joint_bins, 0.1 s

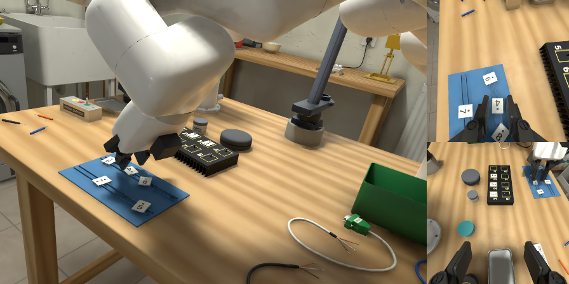R joints -8 17 -42 136 -139 -70 14, 302 -382 142, 7 64 -77, 100 -8 3, 80. L joints 40 66 -21 56 -118 -61 81, 498 -121 44, -9 -56 -82, -99 16 0, 28. Camera 819 267 304, -75 -52 -40, -61 77 15

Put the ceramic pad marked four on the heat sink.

128 128 128 128 128 128 128 229 128 129 128 127 128 128 128 81
